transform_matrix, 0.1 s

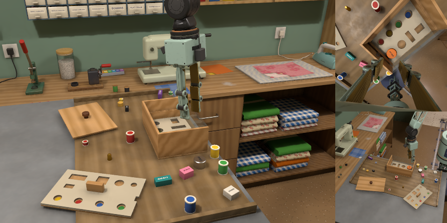R 503 -408 164, -7 8 -99, -78 -63 0, 56. Camera 826 510 622, -23 -87 -44, -97 26 0
matrix: 0.628 -0.775 -0.071 0.503 -0.771 -0.632 0.085 -0.408 -0.110 0.001 -0.994 0.164; gripper: 0.056

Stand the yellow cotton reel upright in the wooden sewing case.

matrix: 0.623 -0.775 -0.107 0.470 -0.764 -0.632 0.129 -0.367 -0.167 0.001 -0.986 0.159; gripper: 0.045
